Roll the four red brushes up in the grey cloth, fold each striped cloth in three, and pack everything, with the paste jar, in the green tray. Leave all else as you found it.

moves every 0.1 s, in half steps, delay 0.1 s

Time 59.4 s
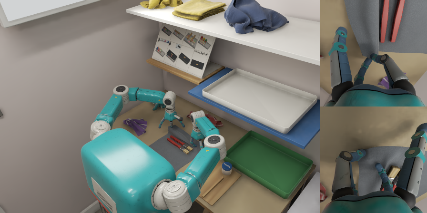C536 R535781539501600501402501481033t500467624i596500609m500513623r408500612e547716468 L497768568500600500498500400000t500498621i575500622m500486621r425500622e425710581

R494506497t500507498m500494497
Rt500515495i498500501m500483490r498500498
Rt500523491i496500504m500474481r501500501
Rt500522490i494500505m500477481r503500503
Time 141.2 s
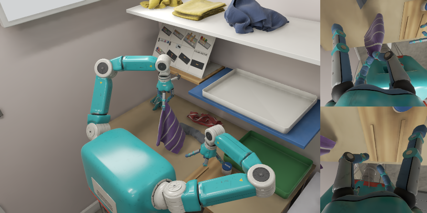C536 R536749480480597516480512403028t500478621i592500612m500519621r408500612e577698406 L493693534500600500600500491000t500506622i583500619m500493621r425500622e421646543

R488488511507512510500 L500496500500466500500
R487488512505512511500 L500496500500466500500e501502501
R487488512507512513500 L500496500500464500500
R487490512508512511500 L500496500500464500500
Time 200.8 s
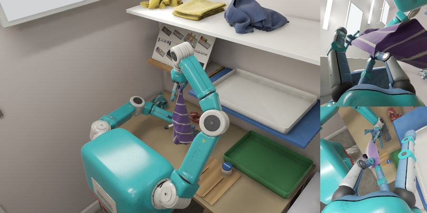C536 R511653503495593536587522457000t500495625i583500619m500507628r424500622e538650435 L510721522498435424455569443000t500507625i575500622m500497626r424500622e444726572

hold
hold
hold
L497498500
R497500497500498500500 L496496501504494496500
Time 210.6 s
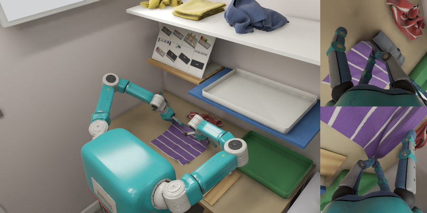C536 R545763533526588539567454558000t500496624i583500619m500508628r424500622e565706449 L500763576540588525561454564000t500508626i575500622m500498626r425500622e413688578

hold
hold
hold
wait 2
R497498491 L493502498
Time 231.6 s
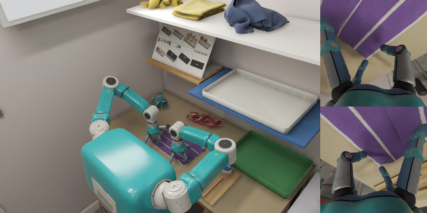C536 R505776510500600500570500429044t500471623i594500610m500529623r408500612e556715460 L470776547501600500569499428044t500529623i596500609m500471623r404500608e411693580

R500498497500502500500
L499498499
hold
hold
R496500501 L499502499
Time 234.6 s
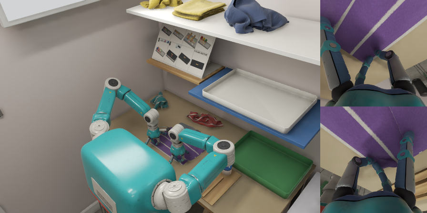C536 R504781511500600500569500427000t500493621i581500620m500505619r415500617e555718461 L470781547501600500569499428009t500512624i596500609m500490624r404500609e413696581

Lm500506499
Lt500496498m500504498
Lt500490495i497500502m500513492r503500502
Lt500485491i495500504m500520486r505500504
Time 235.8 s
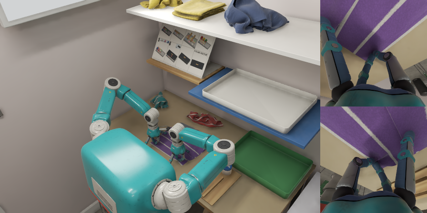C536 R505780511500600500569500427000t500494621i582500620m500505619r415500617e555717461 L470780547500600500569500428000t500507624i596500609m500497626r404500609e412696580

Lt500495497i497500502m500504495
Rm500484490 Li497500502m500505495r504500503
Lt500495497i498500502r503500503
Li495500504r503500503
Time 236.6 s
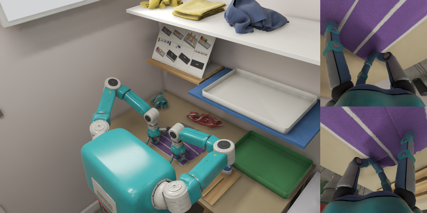C536 R505780511500600500569500427000t500494621i582500619m500504620r415500617e555717461 L470780547500600500569500428000t500506623i589500614m500496623r409500613e412696580

R499494501 L501494496t500523501i507500495m500476500r496500496
L503492494t500524500i506500495m500473500r493500494
R496494501 L502492493t500516499
R496492501 L502494493
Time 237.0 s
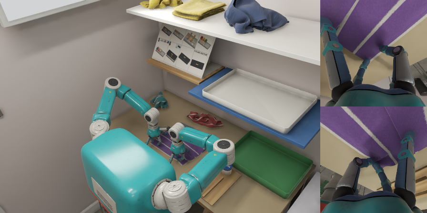C536 R504780512500600500569500427000t500494621i582500619m500504620r415500617e555717461 L471779547500600500569500428046t500531623i596500609m500472623r406500611e413695580

R497492503 L502494493t500502500r498500498
R499494501501500499500 L502494493
R497494500 L502496493
R496494501 L502496493r498500498
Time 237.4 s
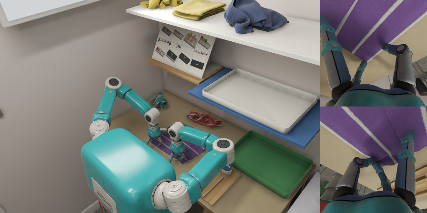C536 R504779512500600500569500427000t500494621i582500619m500504620r415500617e554716462 L471779545500600500569500428052t500533623i596500609m500467623r406500610e414695580

R497494503 L503496494501500499500
R499494501 L503498494
R497494500
L500498494
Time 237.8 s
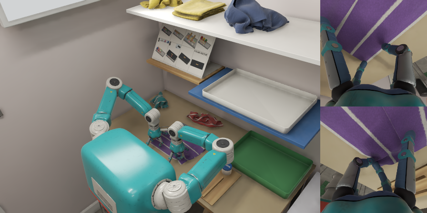C536 R504778513500600500569500427000t500494621i582500619m500504620r415500617e554716462 L472779544501600501569500428052t500533623i596500609m500467623r405500610e415695580

L499500496
L499504499
L499506499
L500508500
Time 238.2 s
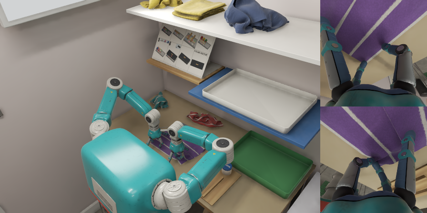C536 R504778513500600500569500427000t500494621i583500619m500504620r415500617e554716462 L472780544501600500569500428052t500533623i596500609m500467623r405500610e416696580

L500510500
L499508499
L499506499
L499506499
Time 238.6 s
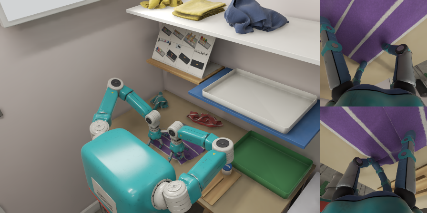C536 R503778513500600500569500427000t500494621i583500619m500504620r415500617e554716462 L472781544501600501569500428053t500532623i596500609m500466623r405500610e417697580

L497506500
Lt500501500m500501501
hold
Lm500501501
Lt500499500m500501501r498500498
L499506499t500496500m500504500
L500506497
Lt500496500m500500501
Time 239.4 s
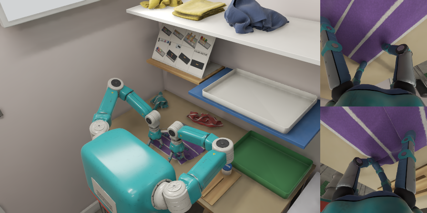C536 R503778513500600500569500427000t500494621i583500619m500504620r415500617e554716462 L473781544501600501569500428052t500532623i596500609m500466623r406500610e417697580

Lt500495500
Lm500500501
Lt500497500
Lt500495499m500507499r499500499
Lt500489496i497500502m500517495r501500501
Lt500483493i495500504m500525491r503500503
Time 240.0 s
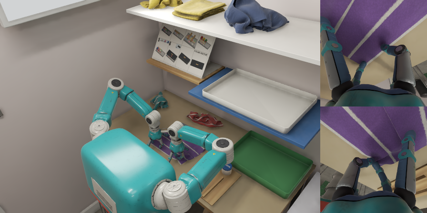C536 R503778513500600500569500427000t500494621i583500619m500504620r415500617e554716462 L473781544501600501569500428048t500528623i596500609m500467623r406500611e417697580

Lt500483493i493500506m500526491r505500504
Lt500487495i495500504m500517494r506500504
Lt500492498i496500503r505500504
Lt500508506i508500493m500490508r493500494
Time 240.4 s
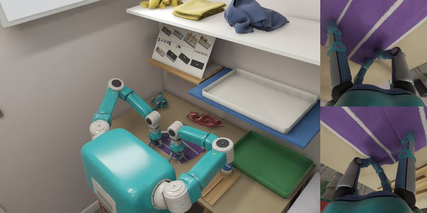C536 R504778513500600500569500427000t500494621i583500619m500504620r415500617e554716462 L472783544501600500569500428004t500510616i588500616m500492614r412500615e417698580

Lt500508507m500490509
Lt500504505m500492507
Lt500499504m500498504
Lt500496503m500499503
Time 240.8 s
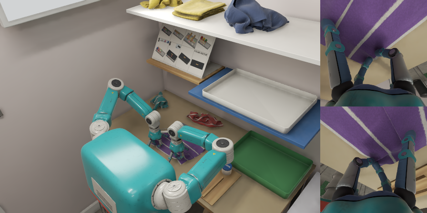C536 R504778513500600500569500427000t500494621i583500619m500504620r415500617e554716462 L473782544501600500569500428012t500512621i593500612m500487621r407500611e417697580

Lt500495502m500501502
Lt500495501m500503501
Lt500501500m500504500
Lm500505500
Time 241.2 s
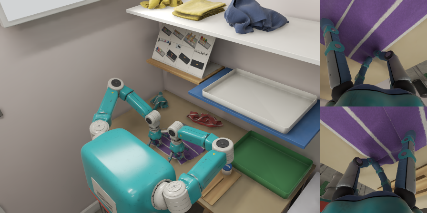C536 R504778513500600501569500427000t500494621i583500619m500504620r415500617e554716462 L473781543501600500569499428009t500509624i593500611m500487623r406500611e417697580

Lt500493496i502500498m500509495r498500498
Lt500485493i499500500m500517490r501500501
Lt500481489i497500502m500522484r504500503
Lt500485491i496500503m500520487r505500504
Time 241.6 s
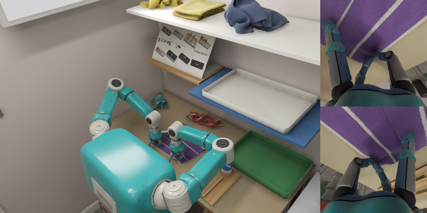C536 R504778513500600500569500427000t500494621i583500619m500504620r415500617e554716462 L473782544501600500569500428000t500505621i590500614m500491621r408500612e417697580

Li497500502r506500504
Li498500501r506500504
Lr506500504
R499496501 L496500501i501500499r506500503
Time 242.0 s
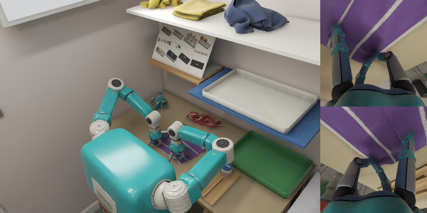C536 R504778513500600500569500427000t500494621i583500619m500504620r415500617e554716462 L473782544501600500569499428000t500505621i583500619m500491621r415500617e417697580

R500494500 L496496501r505500503
R500494500 L499490501i503500498m500519487r505500502
R500492500 L500484500r505500502
R500490500 L501480501r504500502
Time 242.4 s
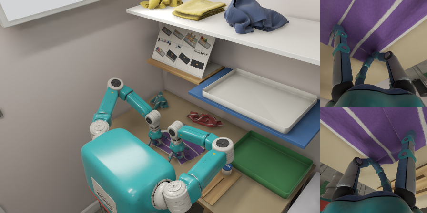C536 R504777513500600500569500427000t500494621i583500619m500504620r415500617e554716462 L473780544501600500569500428000t500505621i582500620m500492621r421500620e417696580

R501490499 L501480501r503500502
R501492499 L503480500
R501494499 L503482500
R500494500 L501486501r501500500
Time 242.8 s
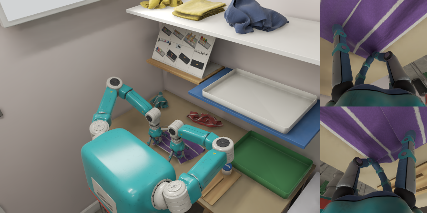C536 R504776513500600500569500428000t500494621i583500619m500504620r415500617e554715462 L474776544501600500569500428000t500505621i582500619m500492621r424500622e416695580

R500494500 L500490503
hold
hold
R504490501 L503488503
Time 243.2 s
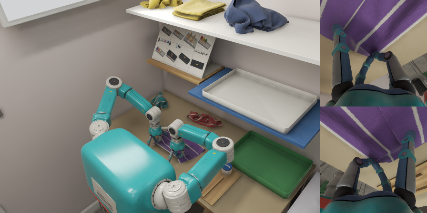C536 R504775513500600500569500428000t500494621i583500619m500504620r415500617e554715462 L474775545501600500569500428000t500505621i582500619m500492621r425500622e415694580

R508480503 L507478507
R514472506 L510468510
R518468507 L514462514
R521468513t500514491 L517462520e497480494
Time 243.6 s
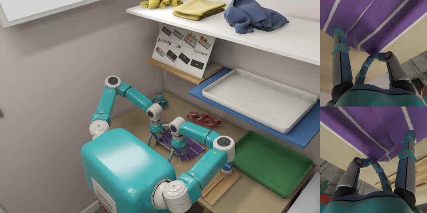C536 R507770515500600501569500427000t500494622i583500619m500504620r415500617e555712461 L476769547501600500569500428000t500505622i582500619m500492621r425500622e414692579

R521470516 L521466522
R524474519 L524470524
R524478522 L525474526
R525482523 L528476526
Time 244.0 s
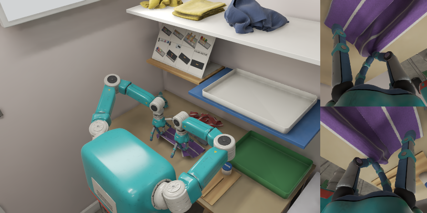C536 R512765519500600500569500427000t500494622i583500619m500504620r415500617e555709461 L481763553501600500569500428000t500505622i583500619m500492621r425500622e416689578

R526486525 L529482527
R528490526501500499500 L532488530
R528496526503500497500 L532494530501500499500
R526500525504500496500 L531500529503500497500
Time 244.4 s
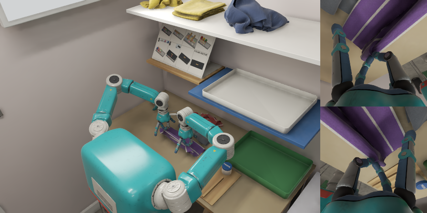C536 R518763525501600501569500427000t500494622i583500619m500504620r415500617e554709462 L488761559501600500569500428000t500505622i583500619m500492621r425500622e419690578

R526504525503500494500 L531504529504502496500
R528508523503500494500 L531510529504500496500
R526514522504500496500 L528514529504500496500e520508498
R524518522504500496500 L525518526504500496500e520508498
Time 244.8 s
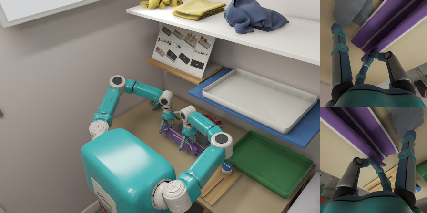C536 R525765531504600504569500427000t500494622i583500619m500504620r415500617e552710463 L495764566503600503569500428000t500505622i583500619m500492621r425500622e424692578

R521520519504500496500 L525522523504500496500
R518520516504500496500 L519526520503500497500
R514520512504500496500 L515524516503500497500
R510516507 L510516510503500497500
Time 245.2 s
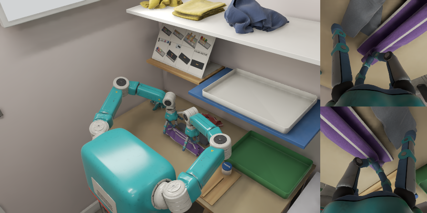C536 R529770535507600507569500427000t500494622i583500619m500504620r415500617e551712464 L500769570506600505569500427000t500505622i583500619m500492621r425500622e427695577

R504510504501500499500 L506510506503500497500
R503504503501500499500 L503504503
hold
hold
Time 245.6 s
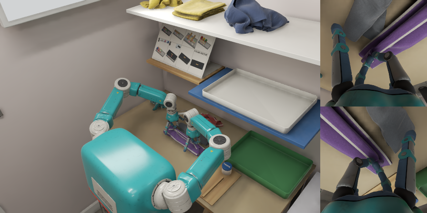C536 R530772536508599508569500427000t500494622i583500619m500504620r415500617e551713465 L501771571507600506569500427000t500505622i583500619m500492621r425500622e428696578

L497498500
Rt500514491i502500498
R499494499t500507495i504500497m500491494r498500498 L499496499t500493495i504500497m500512492r495500497
Rt500495499i506500496m500506500r496500497 L499492499t500506500i507500495m500498499r488500494
R500492497t500486501i511500492m500516503r491500493 Lt500516502i512500491m500488502r482500489
R499492499t500485501i511500492m500519504r490500492 L499492499t500517502m500485503
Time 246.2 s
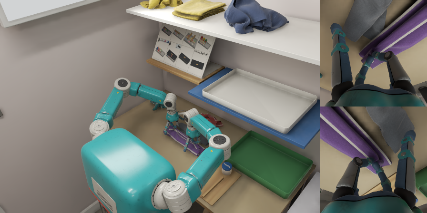C536 R530772536508599508569500427002t500491621i585500618m500506619r415500617e551713464 L501770572507600506569500427003t500508621i585500617m500492620r417500618e428696578

R496488499t500489502i506500495m500514504 L497488497t500512501r490500492
R493486496t500496501i503500497m500506502r494500495 L494484494t500504500m500494501
R489478488i504500496r494500495 L490478490i503500498
R485470484r497500497 L486470486
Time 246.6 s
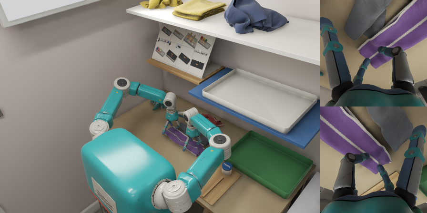C536 R529770535508599508569500428030t500478623i592500612m500522623r407500611e552711464 L500768571507600506569500427031t500522623i595500610m500478623r405500609e427695578

R482462481r498500498 L479462481
R478460480 L476460478
R478462480 L478462480i502500498
R481468483 L483470483
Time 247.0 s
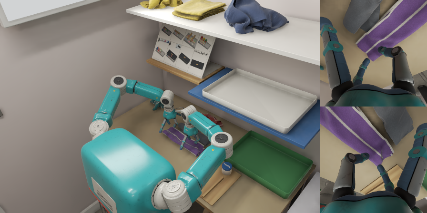C536 R525762531508599508569500427030t500478623i596500608m500522624r404500609e553706462 L496761567507600507569500427031t500522623i595500610m500478623r404500608e422690577

R489482488 L490482490
L496492496
hold
hold
